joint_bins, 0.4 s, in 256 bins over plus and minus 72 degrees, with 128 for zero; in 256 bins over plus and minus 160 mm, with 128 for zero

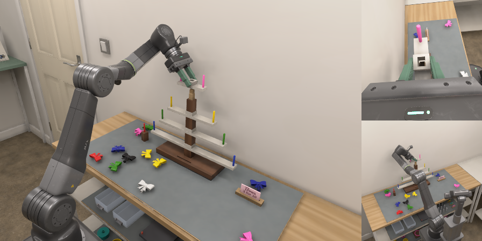R joints -10 43 32 -46 107 86, 665 -97 395, 0 -70 -72, -100 0 1, 34. Torso joints 336. Base. Camera -160 -703 773, 69 55 -48, 63 -78 2

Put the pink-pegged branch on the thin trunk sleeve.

128 128 128 128 128 129 59 128 128 128 128
